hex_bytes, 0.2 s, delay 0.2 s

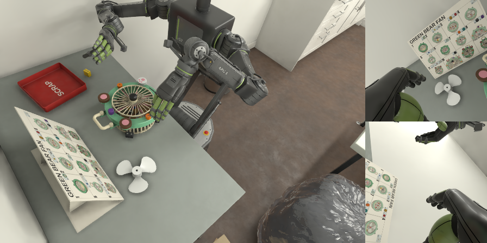R -282 630 759, -64 24 -73, 62 -40 -68, 96, tips 15 -12 123, 21 106 124, 4 106 125, -13 107 122, -28 104 102. L 14 639 553, 0 100 0, 67 0 74, 96, tips 15 12 123, 21 -106 124, 4 -106 125, -13 -107 122, -28 -104 102. Base. Camera 962, 9 79 60, 99 -12 0

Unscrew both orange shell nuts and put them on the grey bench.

8736B880EA6EA349E8000800800800800800800800800800800800800800800800800800800800800800000800800800800800800800800800800800800800800800800800800
